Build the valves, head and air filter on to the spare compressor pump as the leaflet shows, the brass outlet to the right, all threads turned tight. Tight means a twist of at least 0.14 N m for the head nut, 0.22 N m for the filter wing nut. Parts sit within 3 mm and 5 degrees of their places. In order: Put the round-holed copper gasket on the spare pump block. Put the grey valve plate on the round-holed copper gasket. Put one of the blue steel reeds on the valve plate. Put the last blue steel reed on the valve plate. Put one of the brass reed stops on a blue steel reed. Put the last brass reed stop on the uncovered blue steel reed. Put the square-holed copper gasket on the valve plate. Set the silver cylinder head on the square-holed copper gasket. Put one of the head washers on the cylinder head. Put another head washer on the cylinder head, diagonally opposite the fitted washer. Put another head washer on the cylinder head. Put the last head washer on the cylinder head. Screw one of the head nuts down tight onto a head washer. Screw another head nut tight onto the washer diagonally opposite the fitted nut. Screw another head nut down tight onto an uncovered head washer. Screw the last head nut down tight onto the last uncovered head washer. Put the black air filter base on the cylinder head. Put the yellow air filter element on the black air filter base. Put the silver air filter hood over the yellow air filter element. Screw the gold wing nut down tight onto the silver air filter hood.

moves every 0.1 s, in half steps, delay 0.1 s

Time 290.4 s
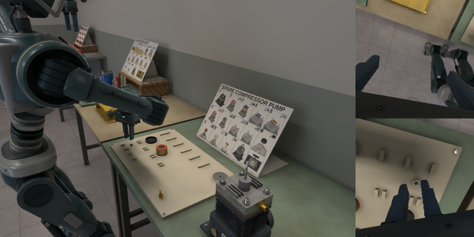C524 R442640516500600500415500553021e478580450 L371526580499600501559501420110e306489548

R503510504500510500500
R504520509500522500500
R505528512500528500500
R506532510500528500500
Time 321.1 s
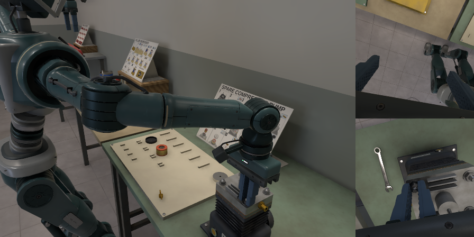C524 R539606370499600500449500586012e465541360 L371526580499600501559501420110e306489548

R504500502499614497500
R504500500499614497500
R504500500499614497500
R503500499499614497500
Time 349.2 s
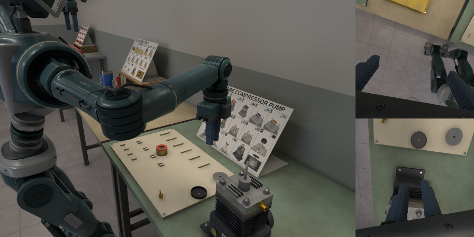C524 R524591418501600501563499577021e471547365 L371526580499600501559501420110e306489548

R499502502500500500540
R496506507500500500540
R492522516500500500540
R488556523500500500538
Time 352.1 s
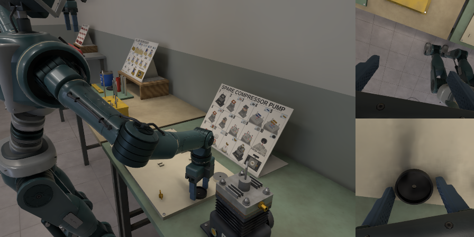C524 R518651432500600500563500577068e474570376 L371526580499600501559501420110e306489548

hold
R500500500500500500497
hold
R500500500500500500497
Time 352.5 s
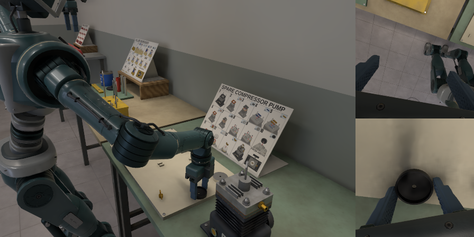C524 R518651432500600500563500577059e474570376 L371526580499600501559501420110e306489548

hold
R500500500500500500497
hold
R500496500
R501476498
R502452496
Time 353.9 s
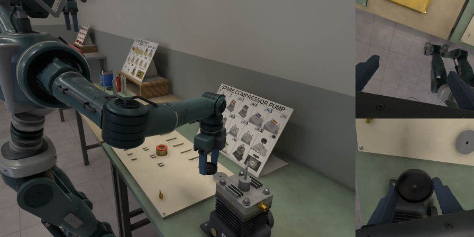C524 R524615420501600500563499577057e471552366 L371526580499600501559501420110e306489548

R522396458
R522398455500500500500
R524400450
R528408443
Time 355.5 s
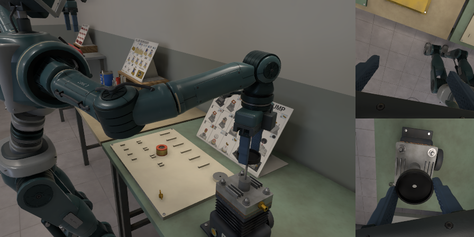C524 R542584384501600501563499577057e470546365 L371526580499600501559501420110e306489548

R498520499
R500526500
R502534501
R500540500
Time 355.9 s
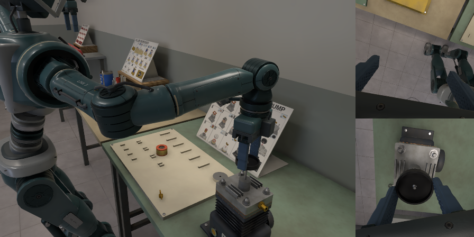C524 R541588384500600500563499577057e469545364 L371526580499600501559501420110e306489548

R500542500
R500540500
R500532500
R500522500
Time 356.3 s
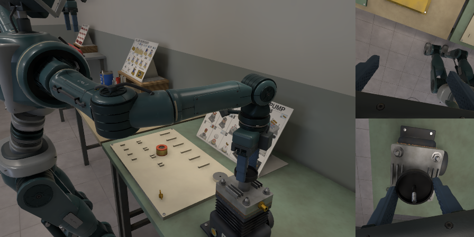C524 R541597384500600500563499577057e469546363 L371526580499600501559501420110e306489548

R500510500
R500504500
hold
hold
R500500500500500500509
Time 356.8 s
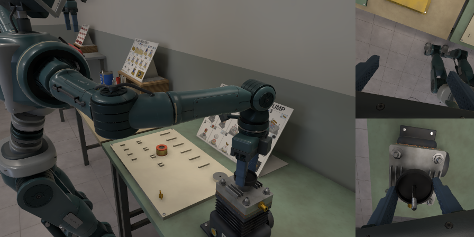C524 R541599384501600500563499577057e468546363 L371526580499600501559501420110e306489548

hold
hold
hold
R500496500
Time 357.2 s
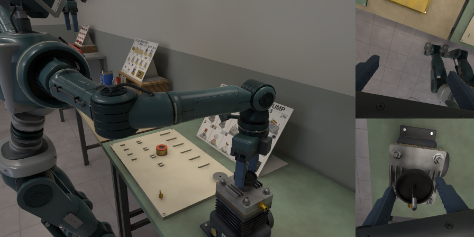C524 R541599384501600500563499577066e468546363 L371526580499600501559501420110e306489548

R499478502
R495462509
R481466540
R463482573
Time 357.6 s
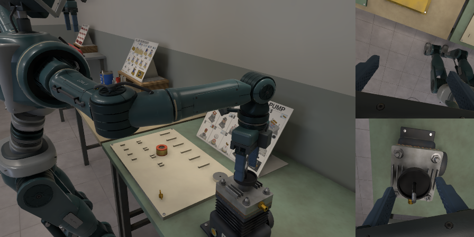C524 R541594385501600500563499577066e468545363 L371526580499600501559501420110e306489548

R451500592
R448510597
R448520597
R450528598
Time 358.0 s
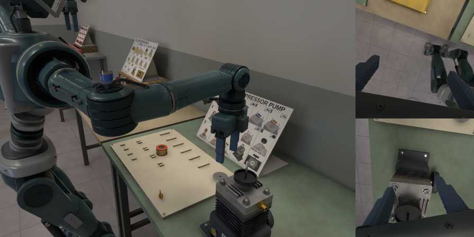C524 R531594404501600500563499577066e468544362 L371526580499600501559501420110e306489548

R451534596
R450538594
R451540592499500502500e525538529
R453540593e529540536
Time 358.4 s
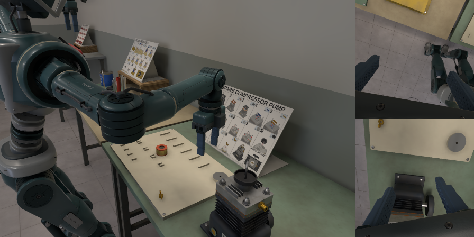C524 R520601424501600500563499577066e471549365 L371526580499600501559501420110e306489548

R453540593
R453540593
R451540592
R451540592
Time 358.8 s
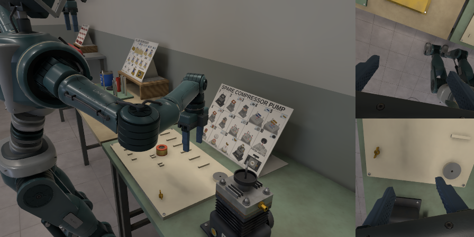C524 R511609443500600500564500577066e477559374 L371526580499600501559501420110e306489548

R453542593
R453540593
R453540593
R453540593
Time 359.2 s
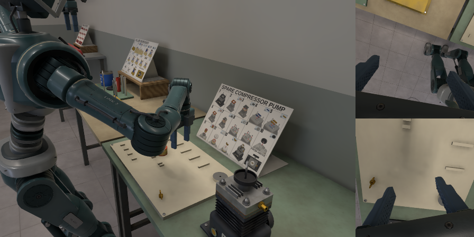C524 R500617463500600500564500577066e482570388 L371526580499600501559501420110e306489548

R451540592
R451540592
R453540593
R454540591
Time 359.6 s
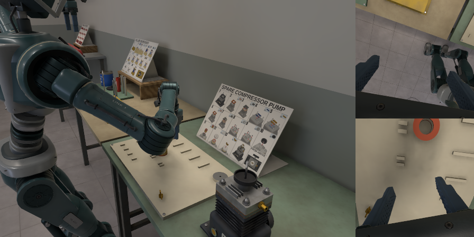C524 R491625479500600500564500577066e483580405 L371526580499600501559501420110e306489548

R456538588
R460534580
R470526561
R478518541
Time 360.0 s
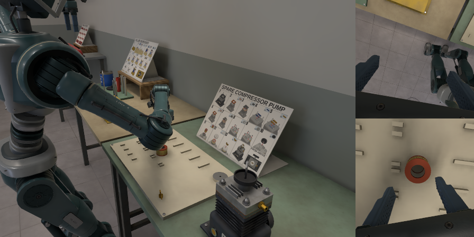C524 R481633499500600500564500577066e481587422 L371526580499600501559501420110e306489548

R490510519
hold
hold
hold
hold
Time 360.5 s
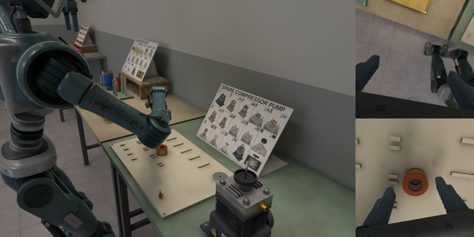C524 R479635503500600500564500577066e480588428 L371526580499600501559501420110e306489548

R506512494500498500495
R511526488
R512536486
R509540491
R505538496
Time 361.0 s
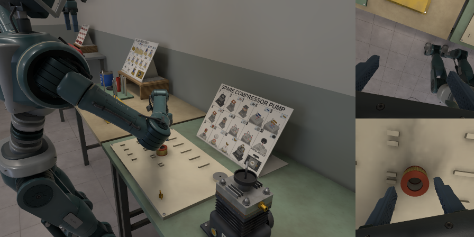C524 R481640501500600500563500578061e479589426 L371526580499600501559501420110e306489548

R501532498
R500524500
R499516502
R499508502
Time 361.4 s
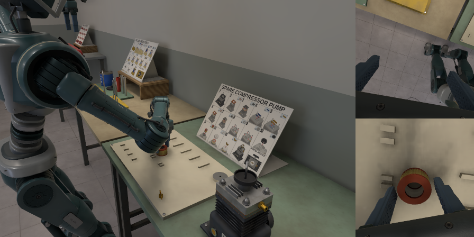C524 R481646501500600500563500578061e478591425 L371526580499600501559501420110e306489548

hold
hold
hold
R501500498500502500497
hold
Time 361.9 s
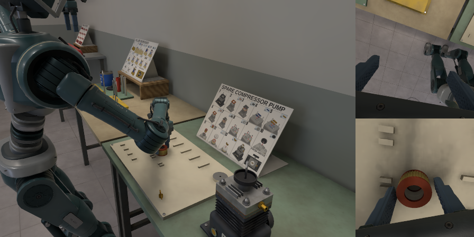C524 R481647501500600500563500578061e478591425 L371526580499600501559501420110e306489548

R500500500500500500497
R500500500500500500497
hold
R500500500500500500497
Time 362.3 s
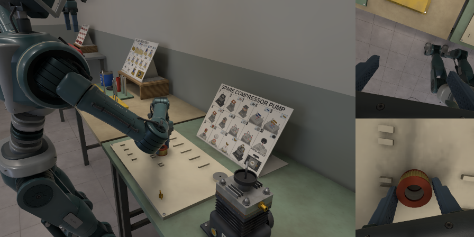C524 R481647501500600500563500577055e478591425 L371526580499600501559501420110e306489548

hold
R500500500500500500497
hold
R500500500500500500497
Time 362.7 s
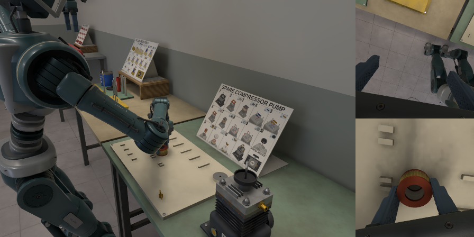C524 R481647501500600500563500577048e478591425 L371526580499600501559501420110e306489548

hold
R500500500500500500497
R500488500
R501470498500500500497
R509452482
R522444455
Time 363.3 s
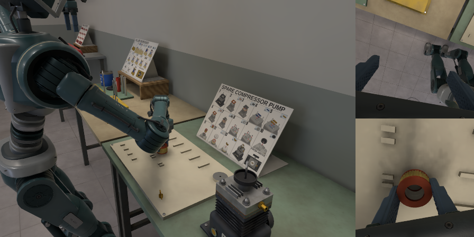C524 R482644500500600500563500577048e478591425 L371526580499600501559501420110e306489548

R535444430
R541448418
R543450414
R544450412
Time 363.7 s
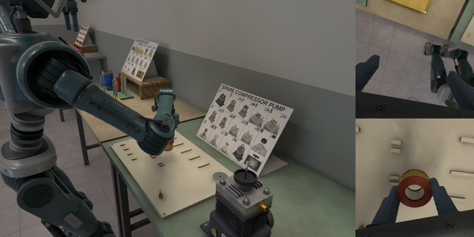C524 R489632486500600500563500577048e482585413 L371526580499600501559501420110e306489548

R544450412
R544450412
R544450412
R544450412
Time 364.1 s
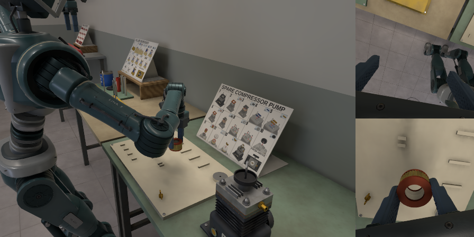C524 R498622468500600500563499577048e483576396 L371526580499600501559501420110e306489548

R544450412
R544450412
R544452412
R544452412
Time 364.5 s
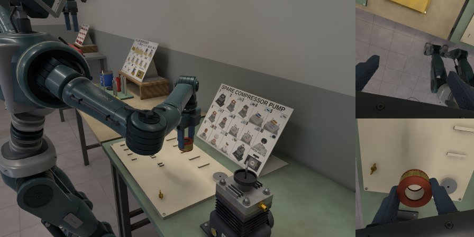C524 R508611449500600500563499577048e480565381 L371526580499600501559501420110e306489548

R544450412
R544450412
R543450414
R546450413
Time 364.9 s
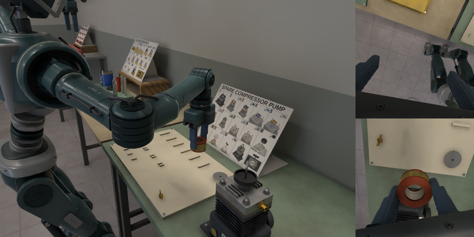C524 R516602433500600500563500578048e475554370 L371526580499600501559501420110e306489548

R546450413
R544450412
R544448412
R544450412
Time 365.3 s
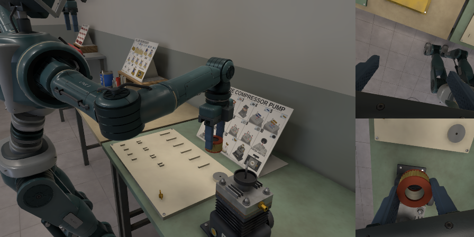C524 R525592415500600500563500578048e470547364 L371526580499600501559501420110e306489548

R544450412
R544450412500500500500
R545456415
R542468420
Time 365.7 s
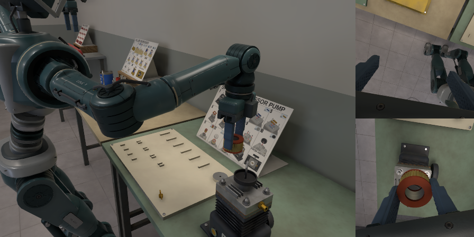C524 R536580395500600501563499578048e469545364 L371526580499600501559501420110e306489548

R531492442
R516516470
R505526491
hold
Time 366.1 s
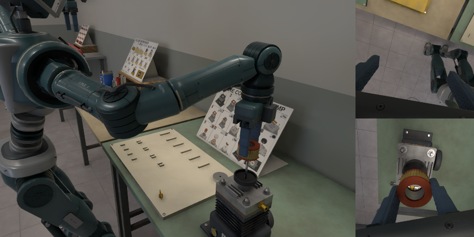C524 R541580385500600501563500578048e471546366 L371526580499600501559501420110e306489548

hold
hold
R503514499498500499500
R503528499496500498500
R500538500
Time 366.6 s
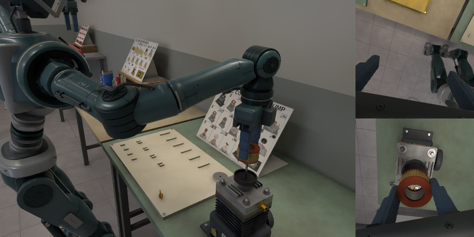C524 R541582384500600500563500578048e471546365 L371526580499600501559501420110e306489548

R500540500
R500538500
R500534500
R500526500
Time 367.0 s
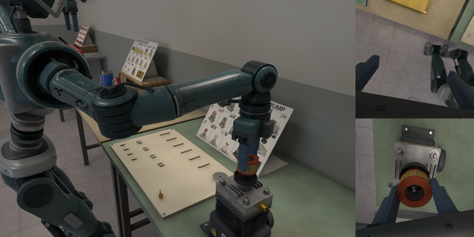C524 R541590384501600499563501578048e469546364 L371526580499600501559501420110e306489548

R500518500
R500516500
R500514500
R500508500
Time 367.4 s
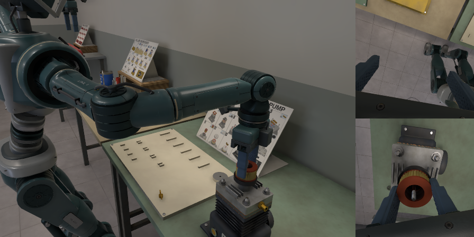C524 R541595384501600499563501578048e469546363 L371526580499600501559501420110e306489548

hold
hold
hold
R501500498
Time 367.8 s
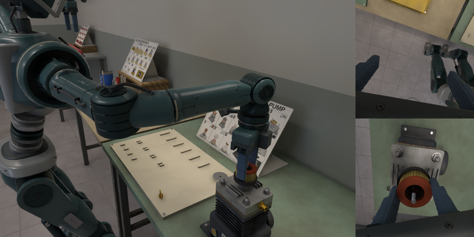C524 R541596385501600499563501578048e469546363 L371526580499600501559501420110e306489548

hold
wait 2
R497500501
R497502501
hold
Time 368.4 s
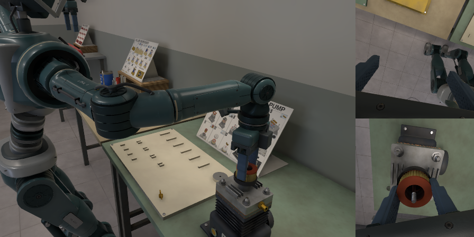C524 R541596384501600499563500578048e469546363 L371526580499600501559501420110e306489548

hold
R500502500500500500520
hold
hold
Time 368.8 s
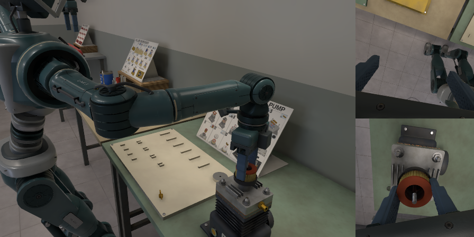C524 R541596384501600499563500578050e468545363 L371526580499600501559501420110e306489548

hold
hold
hold
R500488500
R499468502
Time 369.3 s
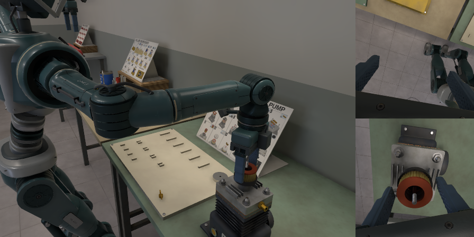C524 R541596384501600499563500578068e468545363 L371526580499600501559501420110e306489548

R500452518
R498444542
R498454572
R498476594e533524536
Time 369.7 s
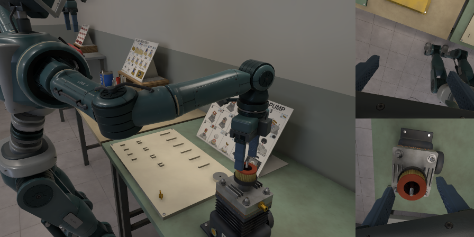C524 R541587388501600499563500578068e470546364 L371526580499600501559501420110e306489548

R497496605e537526542
R496506606e538526547
R497516605
R497530605502500501500
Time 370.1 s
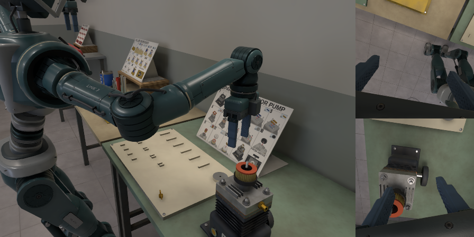C524 R540584409501600498563501578068e477552373 L371526580499600501559501420110e306489548

R496550593
R497568582
R497580569
R498588560
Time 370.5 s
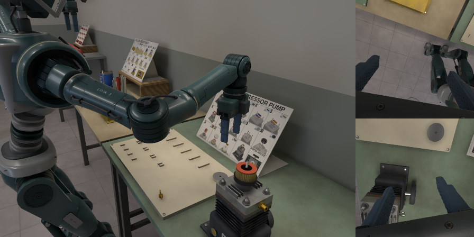C524 R539594428500600499563500577068e483559382 L371526580499600501559501420110e306489548

R499594554
R500596552
R500594552
R498594551
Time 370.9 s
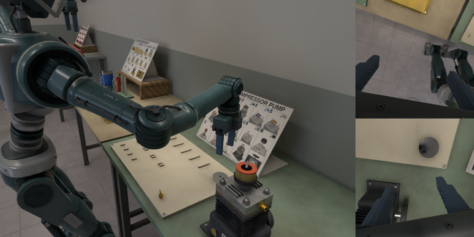C524 R539613440500600499563501577068e484566389 L371526580499600501559501420110e306489548

R498592551
R498586546503500499500
R500570538
R499550527
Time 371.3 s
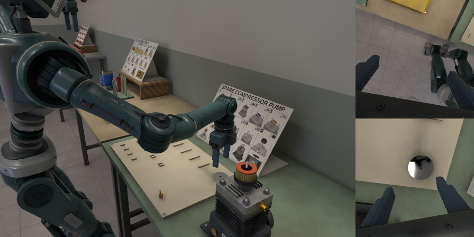C524 R538632451500600500563500577068e484575398 L371526580499600501559501420110e306489548

R500528518
R499512506
hold
hold
